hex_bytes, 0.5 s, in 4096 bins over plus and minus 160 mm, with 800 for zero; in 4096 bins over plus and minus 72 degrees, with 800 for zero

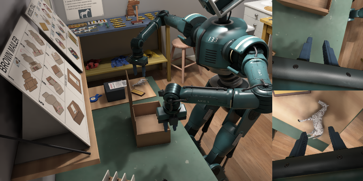R -46 802 1520, 0 100 0, -86 0 51, 50. L 80 724 870, -4 97 25, 99 0 14, 26. Base. Camera 884, -4 52 85, 100 9 0

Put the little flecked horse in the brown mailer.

8157FDA317FF7FF8278BD800800800800800800C3A800800800
